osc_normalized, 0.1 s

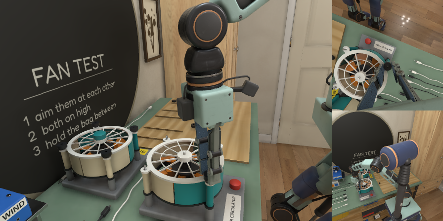R 385 367 160, -5 -3 -100, -60 80 0, 26. Base. Camera 321 748 442, 35 -87 -36, -94 -35 -6

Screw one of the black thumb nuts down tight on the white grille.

[0.000, 0.000, 0.000, 0.000, 0.000, 0.000, 0.43, 0.000, 0.000, 0.000]
